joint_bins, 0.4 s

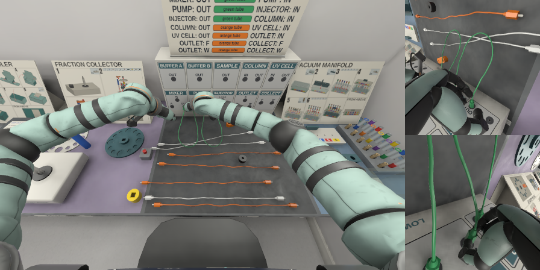R joints 75 18 -65 63 46 -48 -37, 676 45 949, 89 -19 -41, 0 91 -41, 3, tips 16 28 91, 15 49 91, 6 38 52. L joints 64 57 -56 110 75 -76 -25, 555 164 989, 71 32 -62, 0 89 46, 13, tips 14 -21 91, 14 -58 91, 5 -36 62. Torso joints 270. Base. Head 0 46. Camera 123 2 1391, 62 0 -78, 0 -100 0

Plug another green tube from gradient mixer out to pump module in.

120 132 128 138 99 141 130 0 128 128 128 128 128 128 128 128 128 128 128 128 128 128 128 128 43 128 128 128 128 128 128 128 128 128 128 128 128 128 128 128
